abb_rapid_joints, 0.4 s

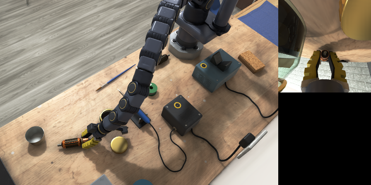R joints -1 31 -14 8 -51 15 -87, 631 118 23, 56 -32 -77, 50 86 1, 17. Camera 767 458 852, -41 -38 -83, -76 65 8
MoveAbsJ [-1.3,30.6,-13.8,7.9,-51.1,15.3,-87.4], vmax, fine, tool0;
g_MoveTo 17.3;

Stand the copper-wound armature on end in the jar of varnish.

MoveAbsJ [-0.8,30.2,-10.3,5.4,-21.7,16.6,-107.5], vmax, fine, tool0;
g_MoveTo 7.4;
